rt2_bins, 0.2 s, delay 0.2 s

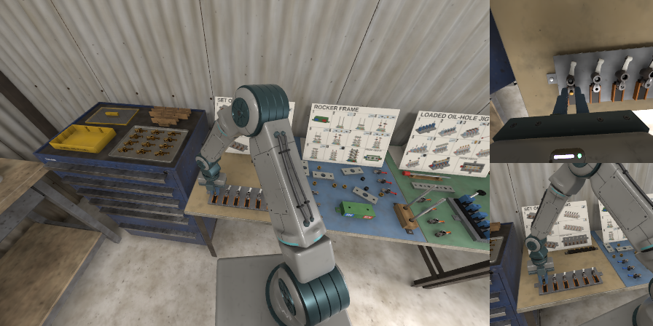R 474 246 43, 0 0 -100, -21 -98 0, 13. Base. Head -4 48. Camera 2 144 756, 67 -5 -74, -7 -100 0

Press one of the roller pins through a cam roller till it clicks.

0 128 128 131 128 128 128 224 128 128 128 128 128
